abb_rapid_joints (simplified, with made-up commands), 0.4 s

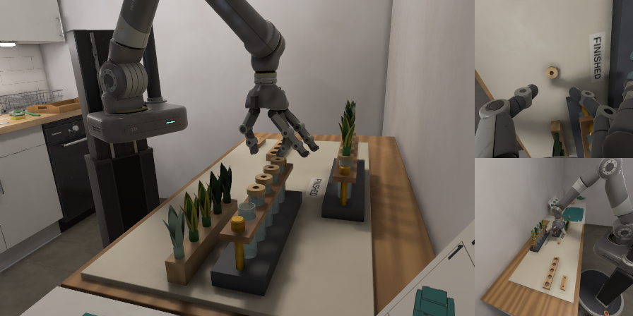R joints -22 24 2 113 -16 51 -1, 508 197 121, 1 -2 -100, 97 25 0, 59, tips 0 -42 176, 30 124 157, 0 40 178, -30 125 157. Torso joints 811. Camera 1143 -422 380, -74 60 -30, 64 77 -5
MoveAbsJ [-22.4,23.5,2.2,113.0,-16.1,50.7,-1.4], v10, fine, tool0;
g_MoveTo 58.8;
Set_thumb [0.0,-42.4,175.7];
Set_index [30.3,124.1,157.1];
Set_middle [0.0,39.7,177.5];
Set_ring [-30.3,124.8,157.0];
Set_torso [810.8];

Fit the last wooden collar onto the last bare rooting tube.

MoveAbsJ [-23.4,27.1,1.9,114.7,-13.2,44.4,4.7], v150, fine, tool0;
g_MoveTo 58.9;
Set_thumb [0.0,-42.2,175.5];
Set_index [30.3,123.8,157.5];
Set_middle [0.0,39.8,177.5];
Set_ring [-30.3,124.4,157.1];
